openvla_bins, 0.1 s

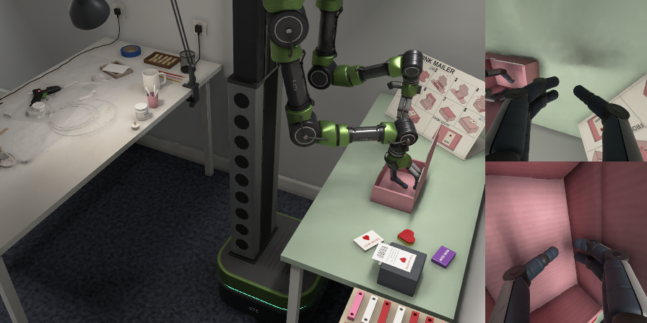R 608 84 1899, 50 78 38, 73 -13 -68, 22, tips 0 -20 145, 12 19 147, -12 19 146. L 629 -175 2046, -8 91 40, 46 -32 83, 22, tips 0 20 145, 12 -19 147, -12 -19 147. Base. Camera 2052, 0 -80 -60

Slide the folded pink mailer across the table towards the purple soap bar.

128 128 128 128 128 128 47 128 128 128 128 128 128 128 128 128 128 128 128 128 128 128 44 128 128 128 128 128 128 128 128 128 131 128 128
